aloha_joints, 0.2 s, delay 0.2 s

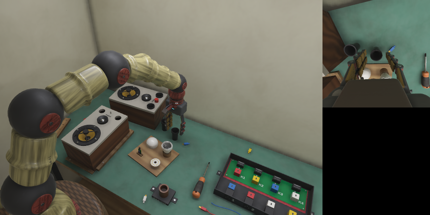R joints 2 25 53 51 0 50 1, 704 -22 78, 0 -1 -100, -4 -100 1, 65. Torso joints 272. Base. Camera -30 -477 954, 61 45 -65, 59 -81 0
[0.031, 0.437, 0.930, 0.895, -0.006, 0.871, 0.012, 0.49, 0.272, 0.000, 0.000, 0.000]

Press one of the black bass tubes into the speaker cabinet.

[0.031, 0.439, 0.928, 0.893, -0.007, 0.873, 0.012, 0.21, 0.272, 0.000, 0.000, 0.000]
